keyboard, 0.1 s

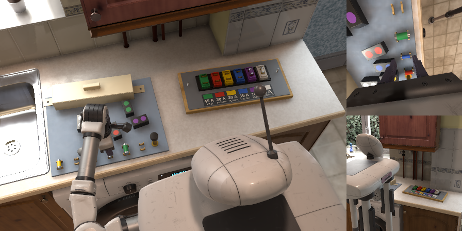R -243 1187 579, 1 100 1, 29 1 -96, 42. Base. Camera 1252, -1 86 51, 100 1 0

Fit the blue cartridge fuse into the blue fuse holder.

> a2 f5 s3 e1
